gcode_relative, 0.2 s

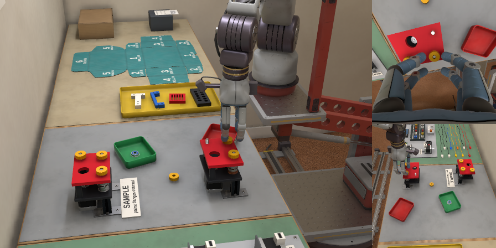R 577 467 937, 0 -1 -100, -19 -98 1, 30, tips 18 -23 146, 18 23 146, -18 22 147, -18 -22 146. Camera 839 1392 1502, -14 -86 -50, -99 16 0

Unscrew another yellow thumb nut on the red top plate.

G91 G1 X-5.5 Y0.8 Z-13.1 A0.0 B-0.2 C-2.8 S29.2
M100 (thumb) 0.0 0.9 -0.2
M100 (middle) 0.0 -1.2 0.0
